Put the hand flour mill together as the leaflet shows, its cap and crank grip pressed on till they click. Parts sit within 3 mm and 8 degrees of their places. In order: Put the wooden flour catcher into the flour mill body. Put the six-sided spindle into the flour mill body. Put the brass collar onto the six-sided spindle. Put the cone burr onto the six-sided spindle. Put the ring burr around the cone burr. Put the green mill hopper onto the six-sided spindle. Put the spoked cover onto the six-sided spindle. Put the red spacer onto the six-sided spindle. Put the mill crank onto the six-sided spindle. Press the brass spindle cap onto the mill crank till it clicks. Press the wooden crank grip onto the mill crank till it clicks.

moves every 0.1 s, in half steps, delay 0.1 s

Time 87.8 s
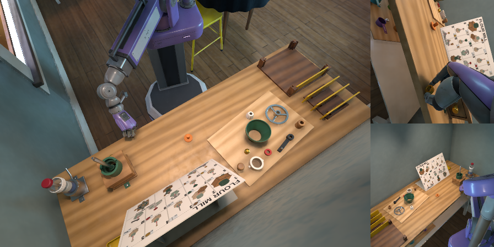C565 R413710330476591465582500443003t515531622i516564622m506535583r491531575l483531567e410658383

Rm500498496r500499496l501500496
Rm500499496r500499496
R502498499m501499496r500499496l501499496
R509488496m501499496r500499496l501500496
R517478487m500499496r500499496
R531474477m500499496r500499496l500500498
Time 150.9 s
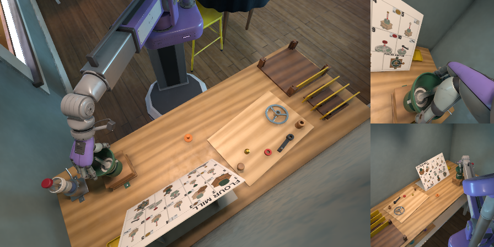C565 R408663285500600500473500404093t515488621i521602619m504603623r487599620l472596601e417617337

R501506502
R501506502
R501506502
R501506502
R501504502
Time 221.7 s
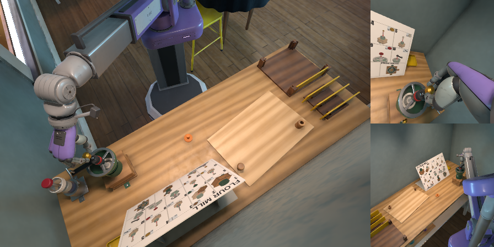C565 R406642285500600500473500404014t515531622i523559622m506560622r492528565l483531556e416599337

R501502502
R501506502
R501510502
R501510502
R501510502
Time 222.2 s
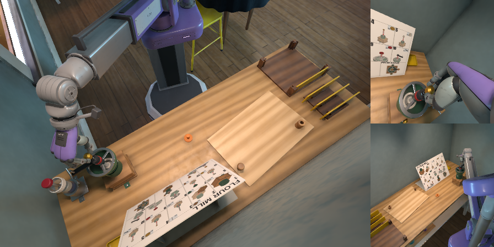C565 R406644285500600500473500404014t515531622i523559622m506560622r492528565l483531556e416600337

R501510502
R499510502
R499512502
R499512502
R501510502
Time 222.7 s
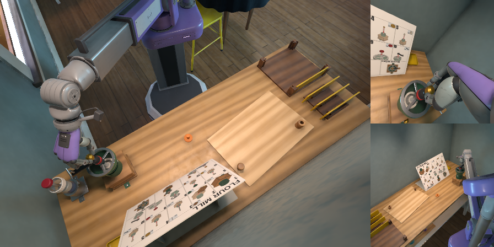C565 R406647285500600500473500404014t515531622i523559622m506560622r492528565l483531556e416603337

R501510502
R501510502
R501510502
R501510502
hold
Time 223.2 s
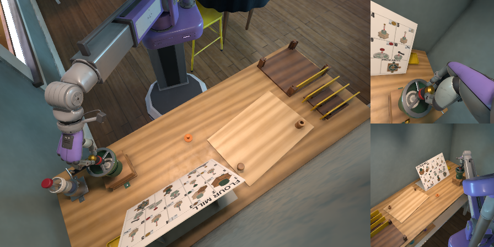C565 R406650285500600500473500404014t515531622i523559622m506560622r492528565l483531556e416605337

R501498502t501514495r500501498
Rt501515495i499493499m499492497
Rl500500501
Rt502515495
hold
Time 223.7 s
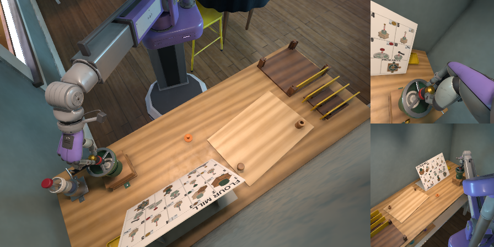C565 R407650285500600500473500404013t515531622i523558622m506560622r492529564l483531556e416605337

hold
R499500502t502512496i499495499m500494497
R499504502
R498506501
R500506500t501515495i499494498m500493497
R500508500t502517494i499493498
R501510502t502518494i499492498m500492497
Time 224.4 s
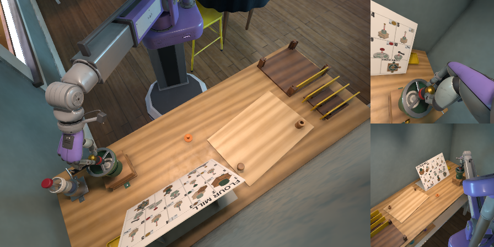C565 R406650285500600500473500404013t515531622i523559622m506560622r492529564l483531556e416606337

hold
hold
hold
R498504501
R498500501
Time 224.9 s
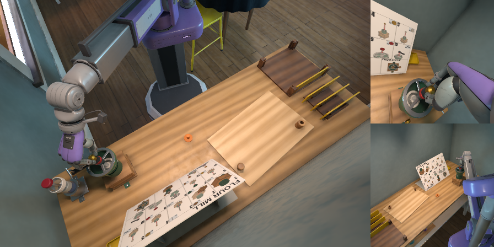C565 R406651285500600500473500404013t515531621i524558622m506560622r492529564l483531556e416606337

R500498500
R501494502
R501492502
R499492502t501512496i499496499m500494498
Rt501513496i499495499
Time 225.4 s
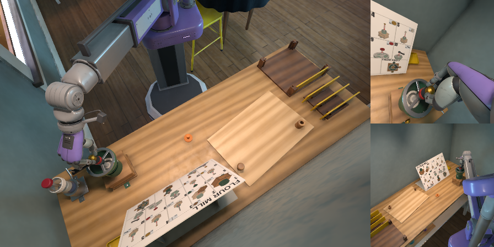C565 R406650285500600500473500404013t515531622i524558622m506560622r492529564l483531556e416605337

R501494502t501515495i499494498m500493497
Rt502517494i498493498m500491496
Rt502518493i498492498
hold
hold
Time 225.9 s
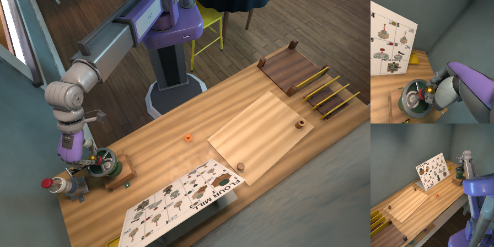C565 R406650285500600500473500404013t515531622i523559622m507560623r492529564l483531556e416605337

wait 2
R499498502
hold
R501500502
R501500502
hold
Rt502515495i499494498m499492497
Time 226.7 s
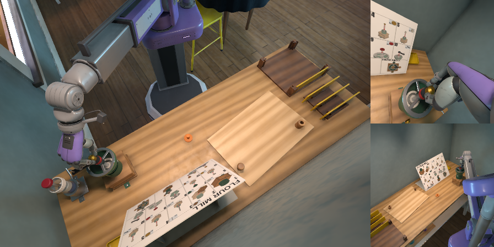C565 R406650285500600500473500404013t515531622i523558622m507560622r492529564l483531556e416606337

Rt502512496i499496499m499494497
hold
hold
Rm500494498
R501498502
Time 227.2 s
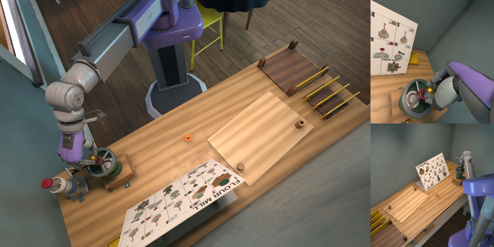C565 R406650285500600500473500404014t515531622i523559622m506560622r492529564l483531556e416606337

hold
hold
R501498504t501511497
R502498506t500505499i500498500m500497499r500500499
Rt500499500i500501500m500501500r500500499l500500499
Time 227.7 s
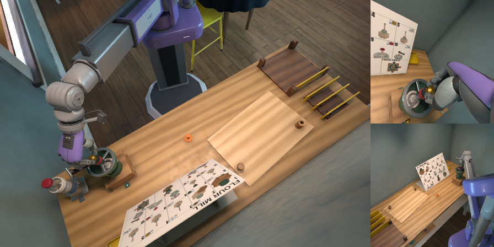C565 R407650285500600500473500404014t515531622i523559622m506560623r492529564l483531556e416606337

R502494506r499500500l500500499
R501480504i500501500m500501500r499500500l500500501
R505462503t500499500i500501500m500501500r500500501l500500501
R526450504500496500500t500499499i500502500m500502499r501500500
R555454504500492500500t500495500i500507501m500506500r500500502l500500502
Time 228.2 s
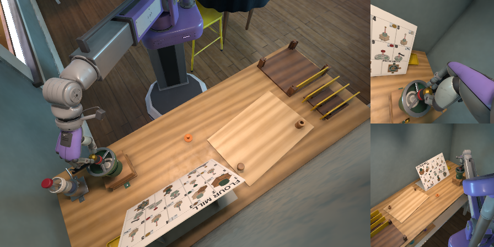C565 R408646286500600500473500404018t515529622i523560622m506562623r492529565l482531556e417603338

R588476504500490500500t500492500i500512501m500509500r500501505l500500505
R608496502500488500500t500490500i500514500m500511500r499501506l500501509
R621510503500486500500t500491500i501512500m500510500l500500506
R621512503499486498500t500495500i501507499r500501503l500501508
R619512504499486498500t500498500r500501503
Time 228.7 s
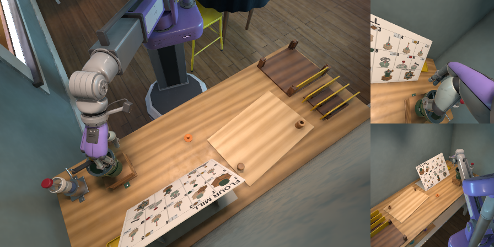C565 R432643286499600500483500402043t515518622i524577624m506576623r492530572l482531564e433599338

R619510504500486500500i500500499r500501503l500501506
R621510503500486500500r499501503
R621510503499486498500r500500502
R619510504499486498500r500500502
R619510504499486498500
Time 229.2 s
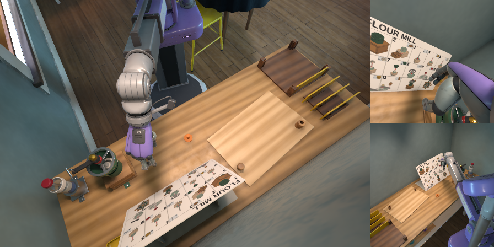C565 R465646287499600500496500400046t515517622i524578623m506577623r492531577l482532570e461602339

R619510504499486498500
R619510506499486498500
R619510506500486500500
R619510504500486500500
R619510504499486498500
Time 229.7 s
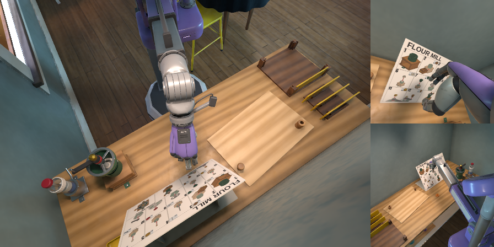C565 R492649287499600500506500400046t515517622i524578623m506577623r492531578l482532570e479604339

R619510504499486498500
R619508504499486498500
R619510504501486498500
R611520504501486498500
R600534503499488498500
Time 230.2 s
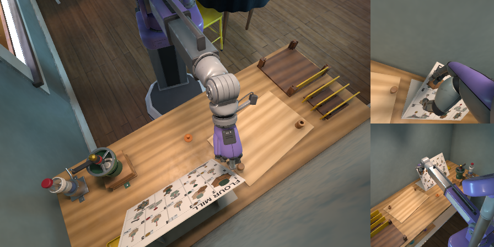C565 R522652288500600500518500402046t515517622i524578623m506577623r492531578l482532570e502607337

R580552504499490498500
R557566504499492498500
R532576502
R515578502
R502576501
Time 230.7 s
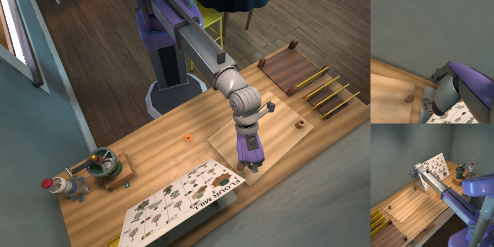C565 R538668288500600500525500403046t515517622i524578623m506577623r492531578l482532570e517619336

R499576502
R496578501
R496574501
R496562501
R497546503
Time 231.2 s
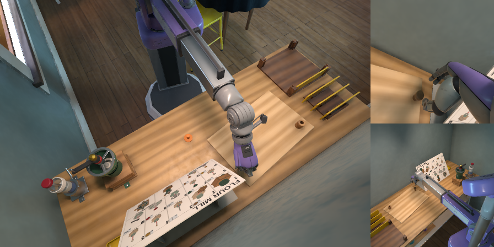C565 R539687288500600500525500403046t515517622i524578623m506577623r492531578l482532570e517636336

R499524502
R499508502
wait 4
R496496501
R494496500
hold
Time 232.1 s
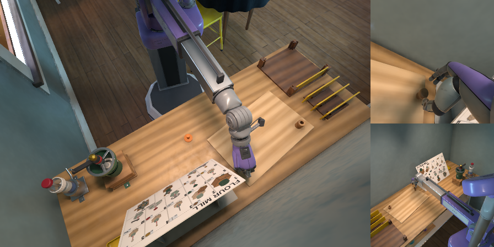C565 R539692288500600500525500403046t515517622i524578623m506577623r492531578l482532570e517641336

hold
hold
R499510502
R498524501
R498534501
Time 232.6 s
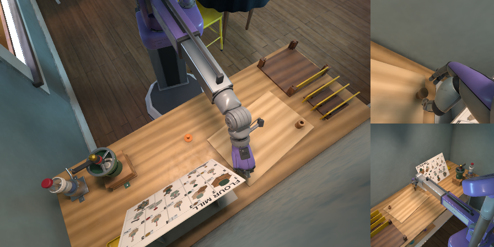C565 R539694288500600500525500403046t515517622i524578623m506577623r492531578l482532570e517642336

R498534501
R499532502
R499524502
R499514502
hold
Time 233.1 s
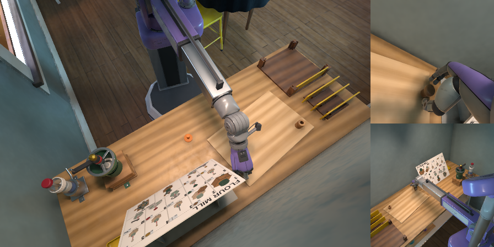C565 R539702288500600500525500403046t515517622i524578623m506577623r492531578l482532570e517649336

R498498501
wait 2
Rt500503500i500497500m500497500
Rt500504500i500495500m500495500
Rt500504500i500495500
Rt500504500i500495500m500495500
Rt500503500i500495500m500495500
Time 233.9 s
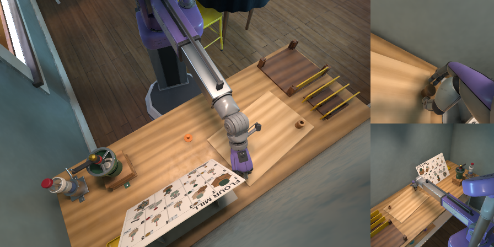C565 R539702287500600500525500403038t515520622i524573623m506573623r492531578l482532570e517650336

Rt500503500i500495500m500495500
Rt500504500i500495500m500495500
Rt500504500i500495500m500495500
Rt500504500i500495500m500495500
Rt500504500i500495499m500495500
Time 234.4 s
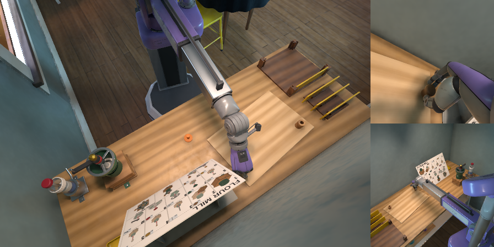C565 R539702287500600500525500403026t515525622i524566623m506566623r492531578l482532570e517650336

Rt500499500i500495499m500501500
Rt500505499i500498500m500497499
Rt501515495i499495499m500493497r500499497l501500498
Rt503524492i498491498m499488496r500499496l502499496
Rt502519494i498492498m499491496r500499496
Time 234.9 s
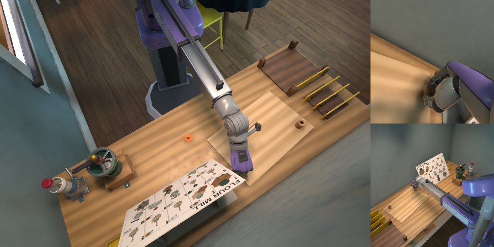C565 R539702287500600500525500403023t515526622i524563623m506564623r492531577l482532570e517650336

Ri498491498m499490496r500499496l502500496
Ri498490498r500499496l502500496
Rt502519494m500490496r500499496
Rr500499496l501499496
R497496503r500499496l500499496
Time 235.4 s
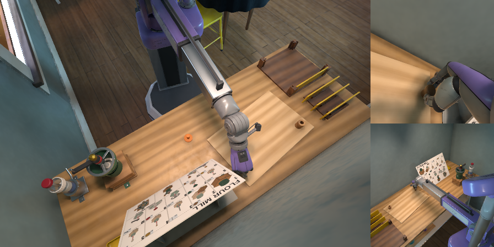C565 R539702287500600500525500403021t515527622i523562623m505564623r492530572l484531563e517650336

R497480503t501518494i499492498r500499496
R496458501r500499496l500500498
R498428501r500500496l500501498
R498406501
R499390502
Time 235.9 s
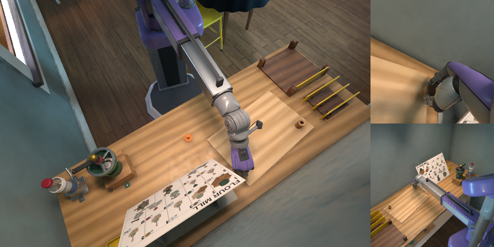C565 R539695287500600500525500403021t515527622i523562623m506564623r492528567l483530558e517644336

R496384501t502519494i499491498r500500497
R490380501t502522492i499490497m500489495
R477384500500502500500t502523492i498489497m500488495
R452398498500504500500t502525491i498488497m500487495
R426414495500508500500
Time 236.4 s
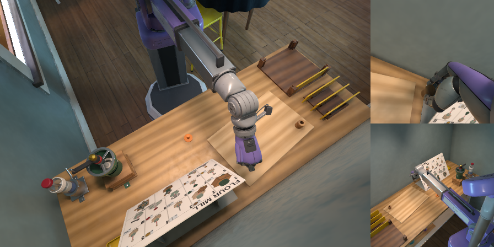C565 R537667287500600500524500403020t515527622i524562623m506564623r492528564l483531557e515620336

R403438493500510500500
R390458492500510500500t503525490
R384472491501510502500
R384476491501512502500
R384478491500512500500
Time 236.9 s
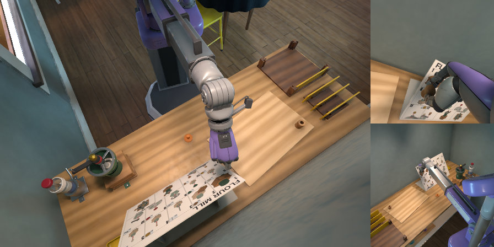C565 R511652285500600500516500401020t514527622i524561623m506564623r492528564l483531557e493607335

R382478492500512500500
R382478492500512500500
R384478491501512502500
R386478491501512502500
R384478491500512500500
